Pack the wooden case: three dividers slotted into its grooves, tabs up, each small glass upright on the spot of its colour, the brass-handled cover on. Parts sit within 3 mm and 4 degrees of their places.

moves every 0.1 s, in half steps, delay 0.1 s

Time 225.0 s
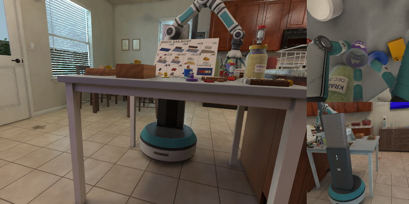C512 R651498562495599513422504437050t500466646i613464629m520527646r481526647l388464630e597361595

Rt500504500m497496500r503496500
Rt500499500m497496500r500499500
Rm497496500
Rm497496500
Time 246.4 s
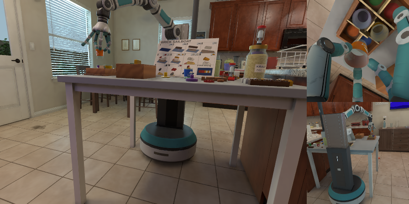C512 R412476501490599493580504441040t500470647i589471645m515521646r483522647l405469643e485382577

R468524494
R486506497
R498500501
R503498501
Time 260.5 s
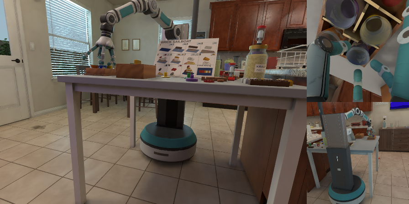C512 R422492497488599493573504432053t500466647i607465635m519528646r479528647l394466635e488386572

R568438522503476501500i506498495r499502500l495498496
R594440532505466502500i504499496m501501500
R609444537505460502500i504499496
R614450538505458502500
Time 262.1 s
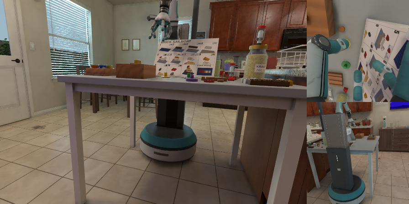C512 R512448526490599491591513539060t500462647i613463629m522531646r478531647l389464631e535331614

R609438520504458501500l498499498
R610436522504460501500
R610438528503462501500
R610442533502464499500l499500499
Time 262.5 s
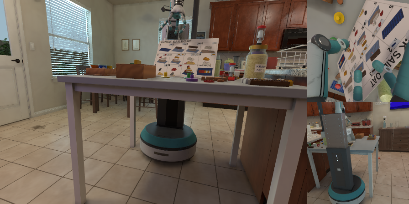C512 R536434530490599491575514565060t500462647i613463629m522531646r478531647l388463630e541329627

R610448539502468499500
R610454545502474499500
R611464554502480499500
R612476557501486497500
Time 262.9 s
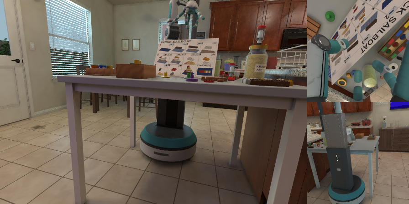C512 R560424540491599489558514580060t500462647i613463629m522531646r478531647l389464631e540328638

R611494560l498499498
R608512563501504496500
R604530565500512494500
R600542566498520494500l499500499
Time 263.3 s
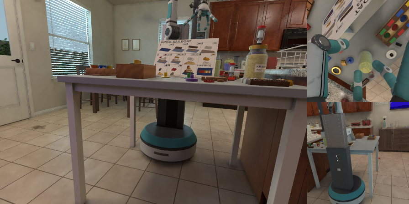C512 R584425553493599489557514581060t500462647i613463629m522531646r478531647l388463630e537328642

R598550565498526494500
R596554565497528492500
R597554567499528492500
R597550567499530492500
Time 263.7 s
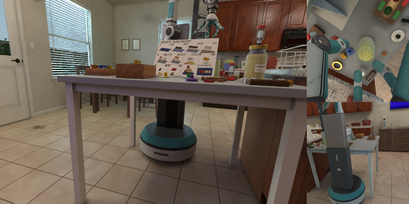C512 R608437569494599487573513567060t500462647i613463629m522531646r478531647l389464631e542328635

R598548567497530492500l498499498
R598550567497530492500
R596558565499532492500
R589568564500534494500l499500499
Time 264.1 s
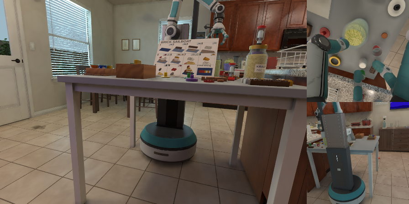C512 R626447582495599486585512552060t500462647i613463629m522531646r478531647l387463629e551329630

R578582557500534494500
R569594550499534492500
R557606539499536492500
R542614529500534494500
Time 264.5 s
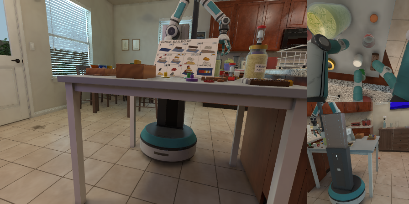C512 R643466594495599486595509529060t500462647i613463629m522531646r478531647l388464630e571334626

R530608519500530494500l498499498
R520594510500524494500
R510568503499516496500
R503540501499510496500l499500499
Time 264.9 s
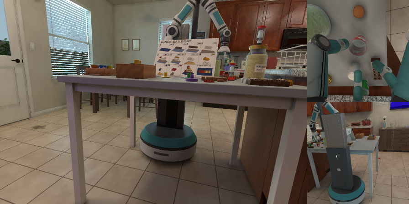C512 R649488598495599487599506509060t500462647i613463629m522531646r478531647l387463629e589344623

R500516500
R499504498
R499500498
hold
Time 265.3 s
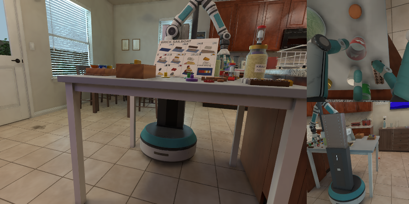C512 R649491597496599486600504506060t500462647i613463629m522531646r478531647l387464629e593347622

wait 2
R496498499
hold
R496500499
hold
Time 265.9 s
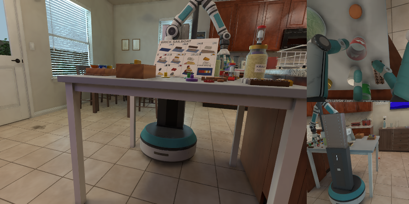C512 R649491597497599486600504506060t500462647i613463629m522531646r478531647l387463629e593347622

hold
hold
R499506496500502500500
R499516492t500503500m499499500r501498500
R499522492t500506500m498496500r503496500
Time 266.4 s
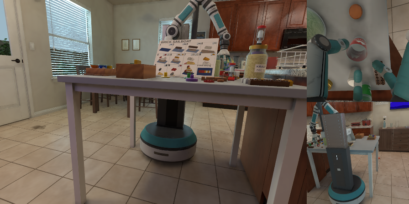C512 R649493597496599486600504505060t500462647i613463629m522531646r478531647l387463629e593347621

R499522496r503496500
R498520501t500506500m498496500r503496500
R498514501502500499500t500506500m497496500r503496500
R498506501t500506500r503496500
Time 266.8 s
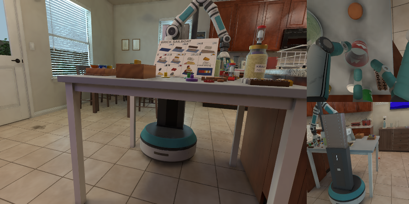C512 R649498596496599487600504505047t500470647i613463629m519526646r481526647l387463629e597350620

Rt500506500m497496500r503496500
Rt500500499m497496500r500500499
Rm497496500r500500499
Rt500504499m499499500r502497499
